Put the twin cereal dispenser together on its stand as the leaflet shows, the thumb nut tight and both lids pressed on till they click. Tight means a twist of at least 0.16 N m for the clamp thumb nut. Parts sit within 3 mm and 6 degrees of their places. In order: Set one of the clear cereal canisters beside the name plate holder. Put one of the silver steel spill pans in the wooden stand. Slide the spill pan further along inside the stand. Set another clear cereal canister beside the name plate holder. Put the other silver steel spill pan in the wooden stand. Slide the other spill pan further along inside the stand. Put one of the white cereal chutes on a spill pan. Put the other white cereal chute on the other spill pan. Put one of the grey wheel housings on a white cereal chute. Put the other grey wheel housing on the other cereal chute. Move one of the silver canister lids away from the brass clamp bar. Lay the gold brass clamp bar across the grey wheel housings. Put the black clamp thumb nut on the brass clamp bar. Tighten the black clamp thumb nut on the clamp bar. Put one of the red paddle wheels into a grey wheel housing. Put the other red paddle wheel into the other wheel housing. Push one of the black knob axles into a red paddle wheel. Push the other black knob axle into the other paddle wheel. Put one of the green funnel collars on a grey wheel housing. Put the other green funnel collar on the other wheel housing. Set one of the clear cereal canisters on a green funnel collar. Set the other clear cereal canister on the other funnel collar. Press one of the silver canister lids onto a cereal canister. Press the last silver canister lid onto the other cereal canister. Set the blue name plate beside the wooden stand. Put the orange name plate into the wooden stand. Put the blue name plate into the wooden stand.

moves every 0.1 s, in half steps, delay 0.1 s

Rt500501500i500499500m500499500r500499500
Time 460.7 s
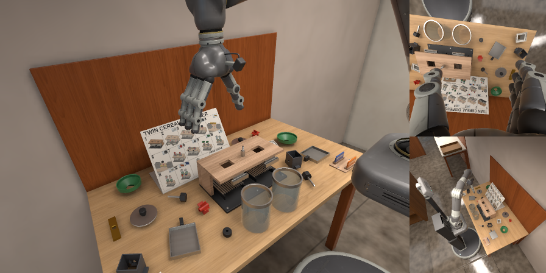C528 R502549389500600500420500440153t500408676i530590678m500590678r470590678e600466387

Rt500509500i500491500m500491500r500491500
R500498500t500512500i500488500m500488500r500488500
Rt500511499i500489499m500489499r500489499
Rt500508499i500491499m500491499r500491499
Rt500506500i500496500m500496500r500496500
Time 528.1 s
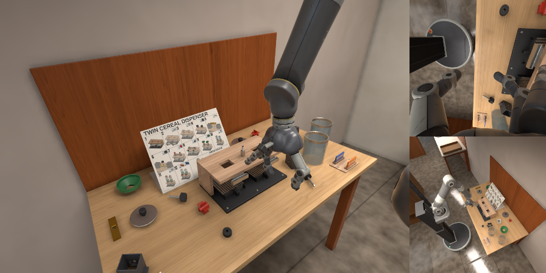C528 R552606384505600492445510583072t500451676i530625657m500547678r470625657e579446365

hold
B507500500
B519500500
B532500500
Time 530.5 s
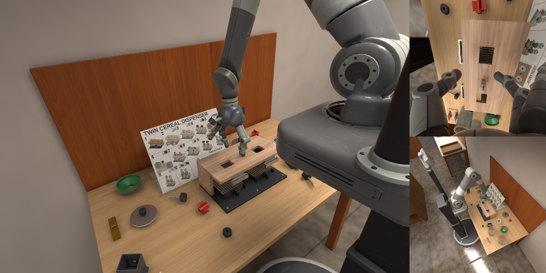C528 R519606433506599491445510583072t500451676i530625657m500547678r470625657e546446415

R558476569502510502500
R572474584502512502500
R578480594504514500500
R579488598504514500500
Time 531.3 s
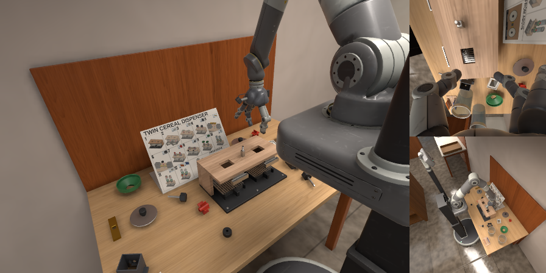C528 R551602471503600495461506592072t500451676i530625657m500547678r470625657e566447426

R568560584504514502500
R563572581506514501500
R561580577506514501500
R557584573506514501500
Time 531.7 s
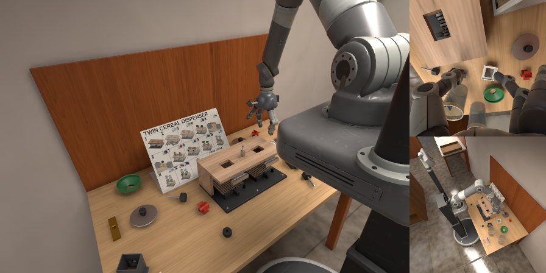C528 R566616490502600497471503596072t500451676i530625657m500547678r470625657e574460440

R550586566506514501500
R543588554504512502500
R525574532504508502500
R507556511
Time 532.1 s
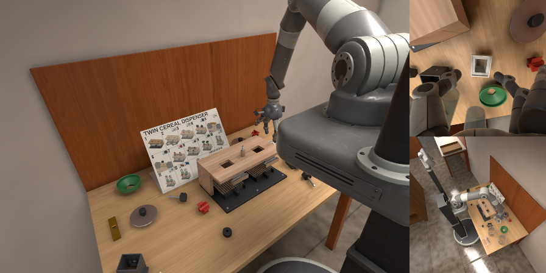C528 R577635503500600498481502598072t500451676i530625657m500547678r470625657e581480452

R496528500
R496508498
hold
hold
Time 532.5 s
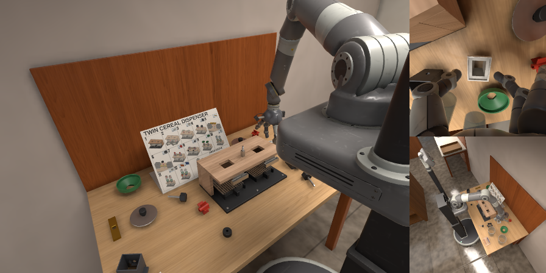C528 R577641504500600500481500598072t500451676i530625657m500547678r470625657e581486455

R496514500502500500500
R492530503504500500500
R494534503
R498528502
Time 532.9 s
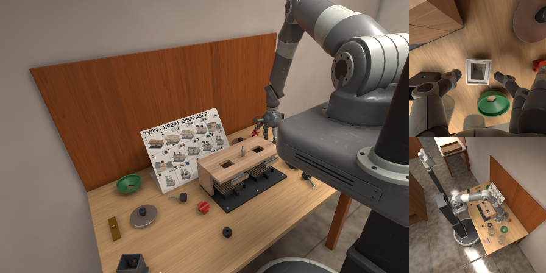C528 R576645504500600501481499598072t500451676i530625657m500547678r470625657e580488456

R500516500
hold
hold
Rt500504500m500496500
Rt500505500m500495500
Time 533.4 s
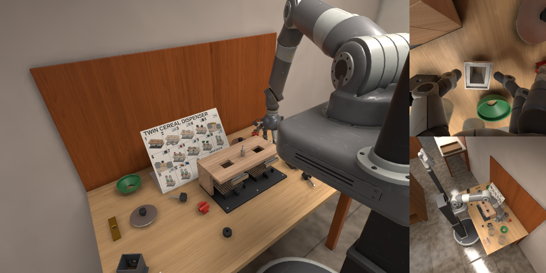C528 R576648504500600501481499598072t500451676i530625657m500547678r470625657e580492457

Rt500505500m500495500
Rt500505500m500495500
Rt500505500m500495500
Rt500505500m500495500
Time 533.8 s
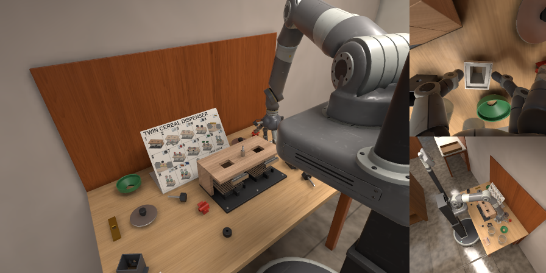C528 R576648504500600502481499598061t500457676i530625657m500541678r470625657e580492457

Rt500505500m500495500
Rt500501500m500499500
Rt500505499i500498501m500492499r500498502
Rt500510498i500495505m500484496r500493506
R500496500t500514496i500493506m500478494r500493506
R500474500500498500500t500514497i500492506r500492506
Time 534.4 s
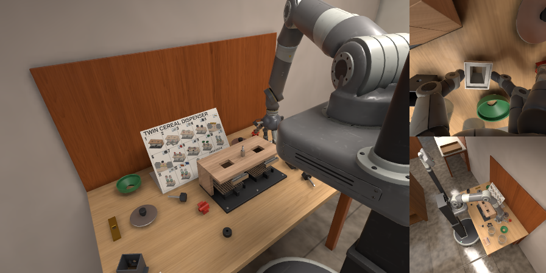C528 R576648504500600501481499598055t500460676i530623658m500538678r470624658e580492457

R500446500500496500500t500515497i500492506m500479495r500492506
R496416498500492500500i500492506r500492506
R489394491500486500500i500492505r500492505
R479386484500484500500i500492505r500492505
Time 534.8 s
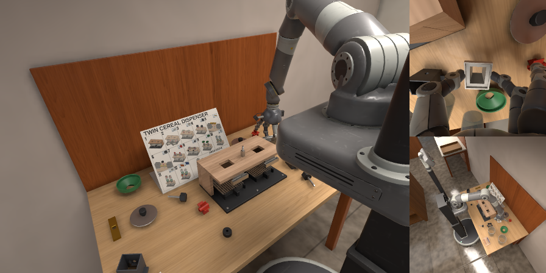C528 R575637504500600502478498598053t500461676i530613666m500537678r470612667e580482453

R466390473498484498500i500492505r500492505
R450402458498484498500i500492505r500492505
R439418443498484500500i500492505r500493504
R437442423498482500500
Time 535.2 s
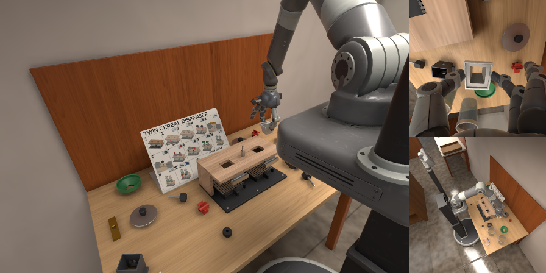C528 R568613498500600503466498594053t500461676i530603672m500537678r470603673e578462442

R441464405498482498500
R448488392498482498500
R456502387498484500500
R462512391498486500500
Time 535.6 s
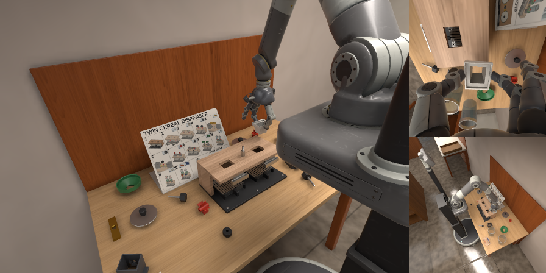C528 R557604482500600503455498589053t500461676i530598675m500537678r470599675e571449429

R467518400498486500500
R478528436498490500500
R491534471
R499526492
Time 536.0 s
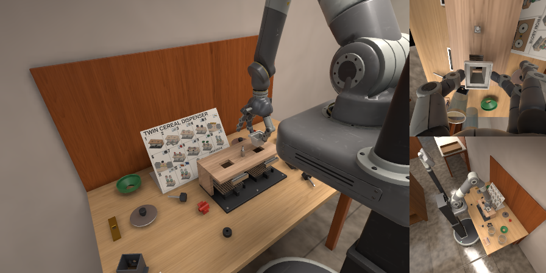C528 R548608458500600502445498584053t500461676i530598676m500537678r470599675e564447424

hold
hold
hold
hold
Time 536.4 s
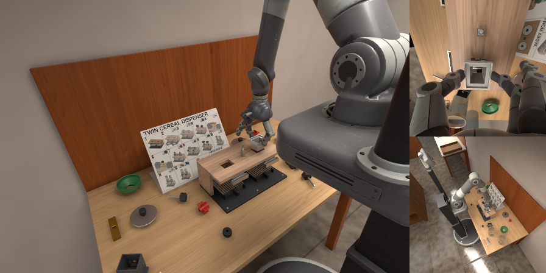C528 R548611457500600502445499583053t500461676i530598676m500537678r470599675e562449426

hold
hold
R498502500
R498506502
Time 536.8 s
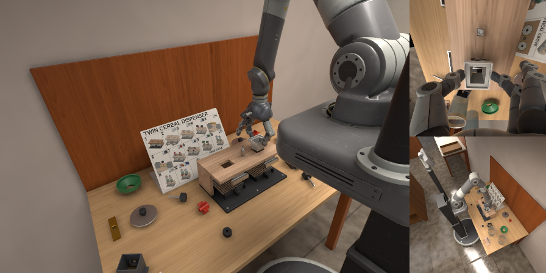C528 R548611457500600502445499583053t500461676i530598676m500537678r470599675e562449426

R500518502
R500530500
R500532500502500500500
R498528502
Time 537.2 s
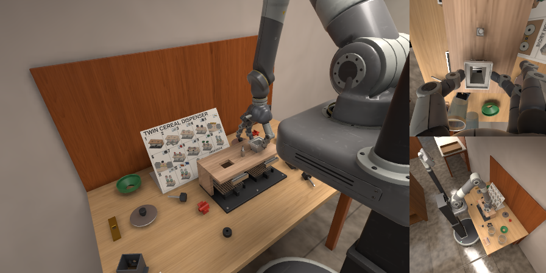C528 R548615457500600501445499584053t500461676i530598676m500537678r470599675e561452429

R498520500
R500514500
R502508500
hold
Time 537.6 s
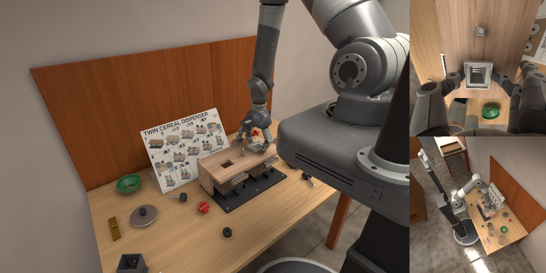C528 R548620457500600502445498583053t500461676i530598676m500537678r470599675e558456432

hold
Rt500507499m500489498
R500498500t500500499m500499500
Rt500498500m500501500
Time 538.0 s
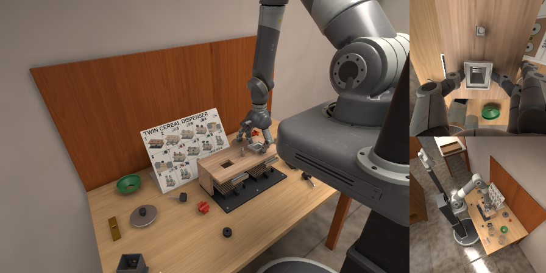C528 R548621457500600502445498583053t500461676i530598676m500537678r470599675e558456432

R500498500t500497500m500502500
R500496500t500497500m500503500
R500492500t500492500i500508496m500508500r500507496
R500474498i500515491r500515491
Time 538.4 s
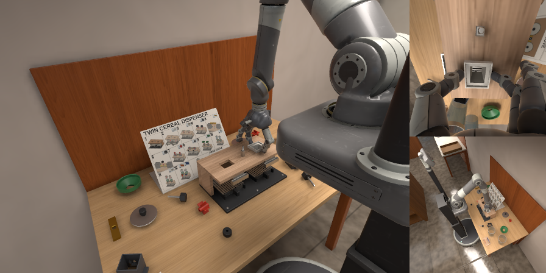C528 R548620457500600502445498583059t500458676i530598676m500540678r470599675e559455432

R500452498500496500500i500518488r500520487
R495430492500476500500i500512491
R486422483498454498500i500510492r500511491
R477436468498442498500i500509493r500507494
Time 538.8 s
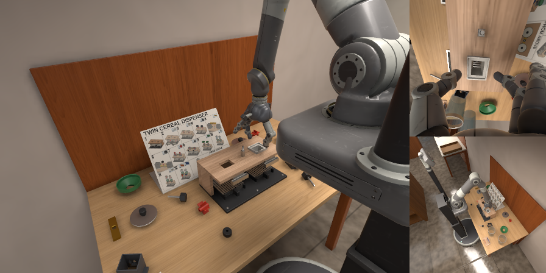C528 R548612457500600503442498581072t500452676i530614666m500546678r470615665e563448425

R466458453498438498500i500507494
R459478441498438498500
R452490434498438498500i500502498r500501499
R448500428500438498500
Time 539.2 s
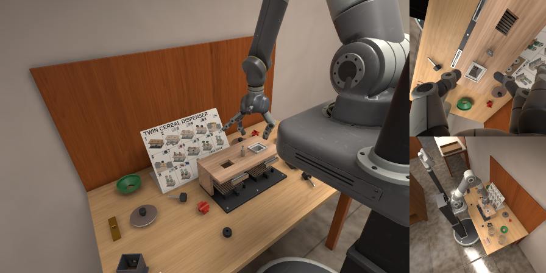C528 R541600447500600502410499543073t500451676i530623658m500547678r470624658e565440415

R445508422500438498500
R443514419498438500500
R440520415498438500500
R438526413498438500500
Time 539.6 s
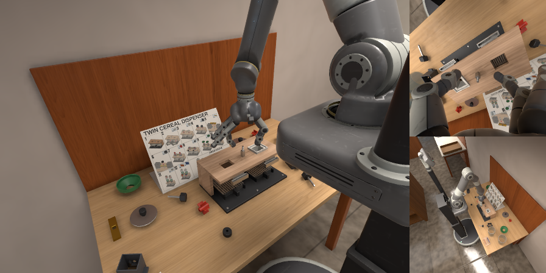C528 R528601430500600502400500496073t500451676i530625657m500547678r470624657e557439410

R436530409498438498500
R434532407500438500500
R434532407500438500500
R434532407498438500500
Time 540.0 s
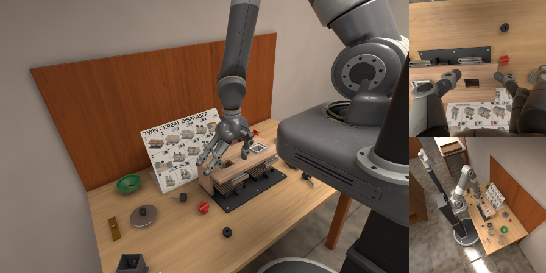C528 R514607410500600502414501449073t500451676i530625657m500547678r470624657e540443403

R434534407498438500500e428532460
R436534407498438500500e432534456
R434532407500438502500e436536455
R434532407500440502500e442538459
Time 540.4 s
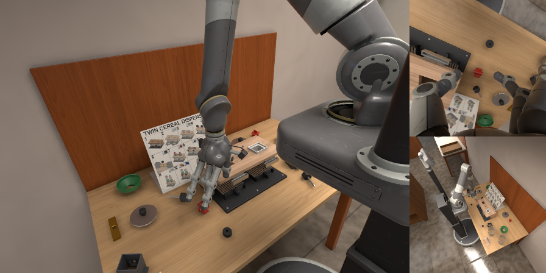C528 R501614392501600501443501418073t500451676i530625657m500547678r470624657e523450394

R434534407498438500500e445542463
R434534409498438500500e449546468
R434532407500438502500e451550472
R434532407500438502500e454554474
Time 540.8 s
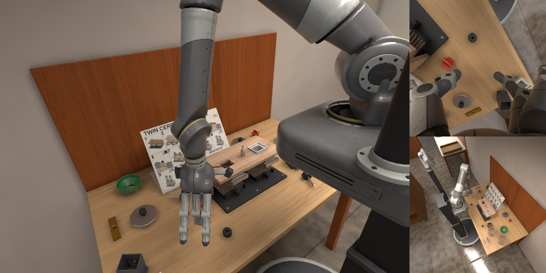C528 R485623369501600501493501400073t500451676i530625657m500547678r470624657e510460386

R434532407498438500500e454558474
R434534407498438500500e456560474
R434534409498440502500
R436532411498442502500
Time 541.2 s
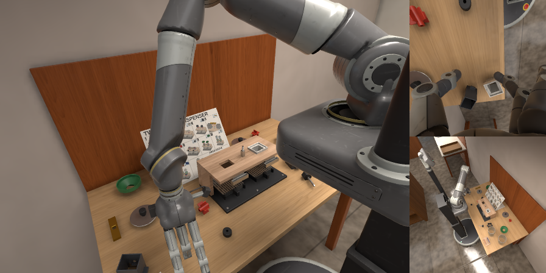C528 R470630348501600501541500409073t500451676i530625657m500547678r470624657e500473381

R441530417498444502500
R459534441500460502500
R479536470500480502500
R491522489498492502500
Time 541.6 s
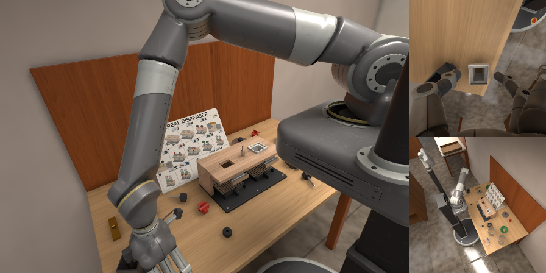C528 R458637331501600500571500430073t500451676i530625657m500547678r470624657e492487374

hold
hold
R502500502
hold
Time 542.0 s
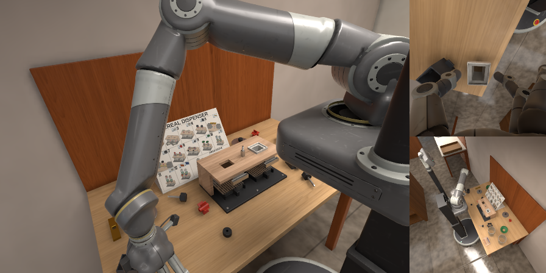C528 R456641329500600500576500434073t500451676i530625657m500547678r470624657e491490373

hold
R502514498
R502528496502502500500
R502530498
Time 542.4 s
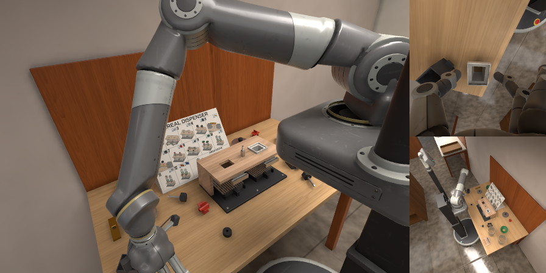C528 R456642329500600500575500434073t500451676i530625657m500547678r470624657e491491373

R502524500
R502514502
hold
hold
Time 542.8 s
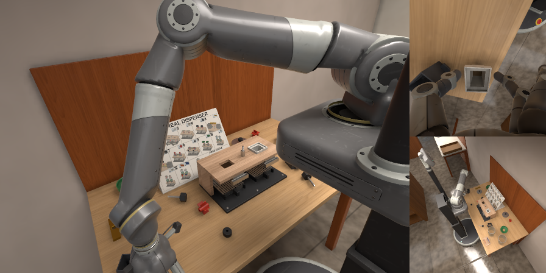C528 R457647329500600501575500434073t500451676i530625657m500547678r470624657e490495371

hold
Rt500504500m500496500
R500500500t500505500m500495500
Rm500495500
Rt500505500m500495500
Rt500505500m500495500
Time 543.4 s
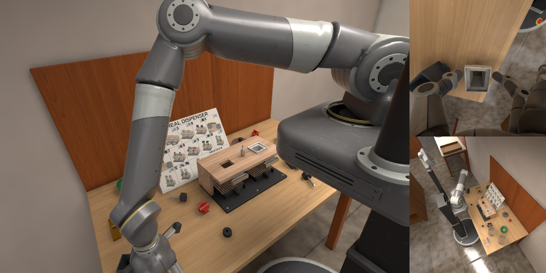C528 R457647329500600501575501434065t500455676i530625657m500543678r470624657e490495371

Rt500505500m500495500
Rt500505500m500495500
Rt500501500m500499500
Rt500504499i500498502m500492498r500498501
Rt500509498i500493506m500484496r500493506
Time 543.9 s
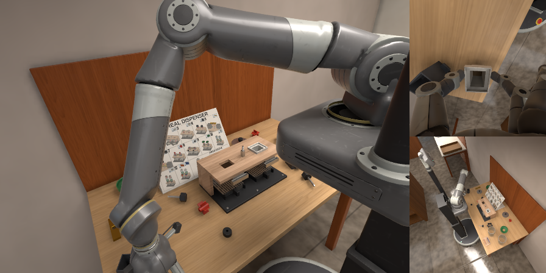C528 R457647329500600501575501434056t500459676i530625657m500538678r470624657e490495371

R500496502t500514497i500493506m500478494r500493506
R505480510500508500500i500492506r500492506
R512464521500520500500t500514497i500492506m500479495r500492506
R522460542500538500500i500492506r500492506
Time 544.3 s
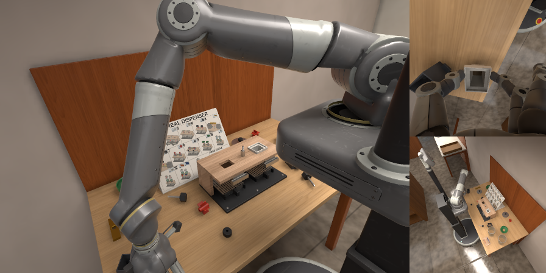C528 R457647329500600501574501433053t500460675i530619662m500536677r470618662e490493371

R531462561500552500500i500492505r500492505
R536464569500560500500i500492505r500492505
R536464571500562500500i500492505r500492505
R536462571500560500500i500492505r500492505
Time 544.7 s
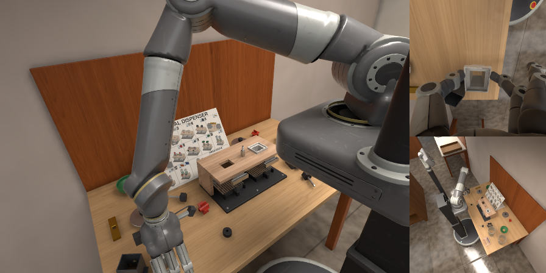C528 R463637341499600501544501410053t500460675i530607670m500536678r470607670e495481376

R536462571500560498500i500492504r500493504
R536464571500562498500
R536464571500562500500
R536464571500560500500i500496501
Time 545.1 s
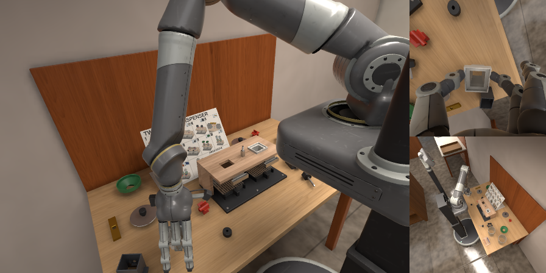C528 R471629357500600501497501400053t500460675i530598675m500536678r470599675e503469382

R536464571500560498500
R536464571500560498500
R536464571500560500500
R536464571500560500500
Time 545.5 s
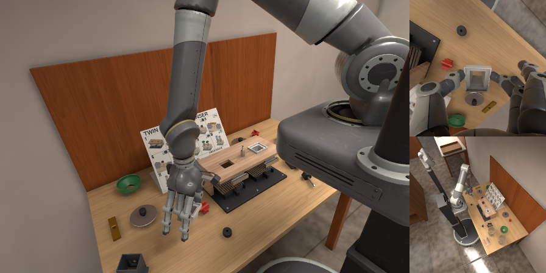C528 R479621373500600500452500412053t500460675i530594676m500536678r470598675e512459388

R536464571500560498500
R536464571500562498500
R534464571500562500500
R534464569500560500500
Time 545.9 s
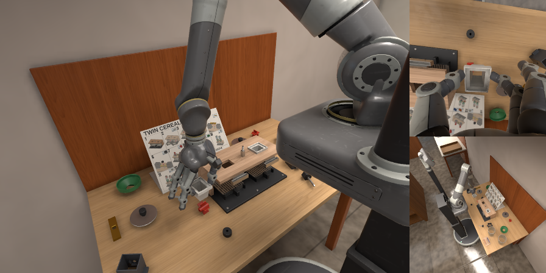C528 R487612389500600500417500445053t500460675i530594676m500536678r470598675e522451395

R536466569500560498500
R534468569500560498500
R534470567500560500500
R534472565500560500500
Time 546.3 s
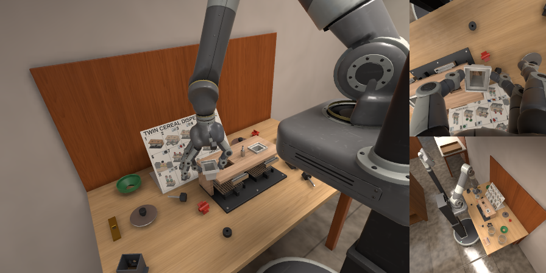C528 R495605405500600500401500489053t500460675i530594676m500536678r470598675e534445400

R534476563500560500500
R529482560500562500500
R527488558500562498500
R527496552500560498500
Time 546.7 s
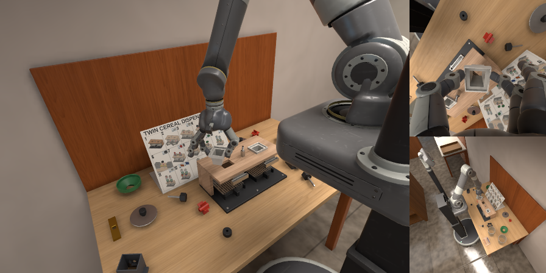C528 R502599419499600500407499536053t500460675i530594676m500536678r470598675e542441403

R524506546500560500500
R517522537502558500500
R512538525502552500500
R505546512500534500500
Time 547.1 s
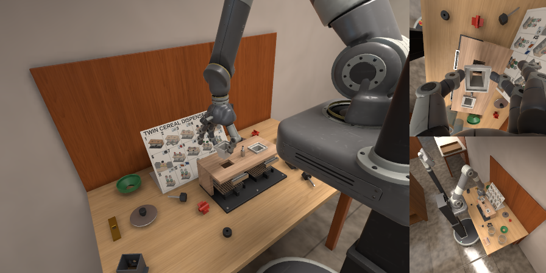C528 R507601429500600500433500574053t500460675i530594676m500536678r470598675e542442405

R502546502500512500500
R500528500502502500500
hold
hold
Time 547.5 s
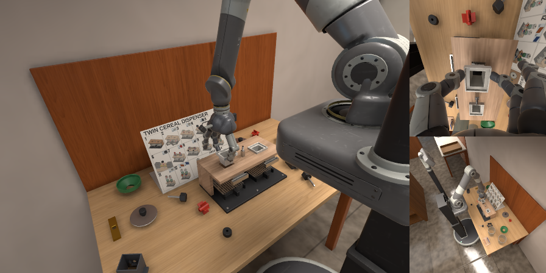C528 R508610430500600500446500584053t500460675i530594676m500536678r470598675e536448409

hold
hold
hold
hold
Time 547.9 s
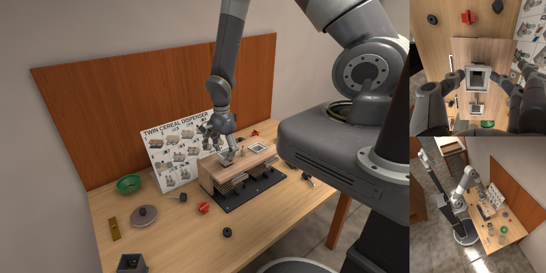C528 R508610430500600501445500584053t500460675i530594676m500536678r470598675e536448409

R500502502500500498500
R498506504501500494500
R498522502
R500536500
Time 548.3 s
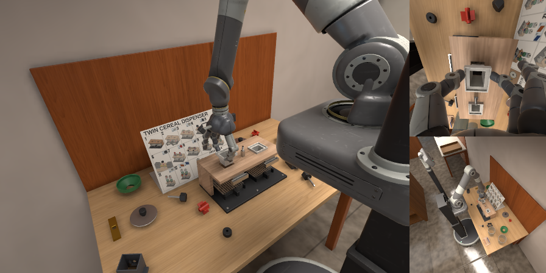C528 R508611431503600501445501584053t500460675i530594676m500536678r470598675e534449408

R500536502
R500530502
R500524498
R500518498
